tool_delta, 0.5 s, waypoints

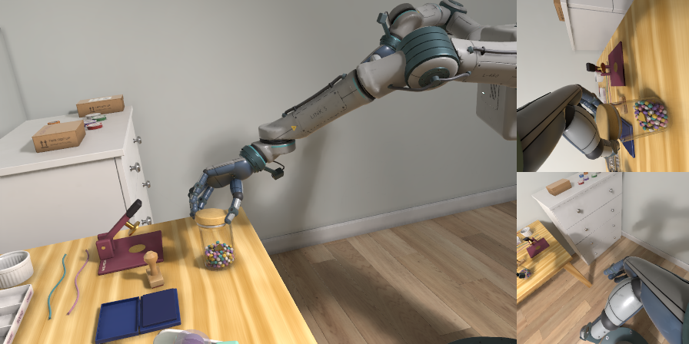R 286 211 1226, -23 70 -68, -65 40 64, 93, tips 15 -10 122, 21 103 119, 4 105 123, -13 105 119, -28 101 98. L -140 376 837, -31 66 -69, 93 6 -36, 61, tips 15 -10 123, 21 -87 123, 3 -86 123, -12 -78 120, -27 -79 107. Camera 493, -4 33 94, 99 11 0

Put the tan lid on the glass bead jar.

R500500500 L506503502499501501485t504461488i499529497m501514498r500500500l500499500
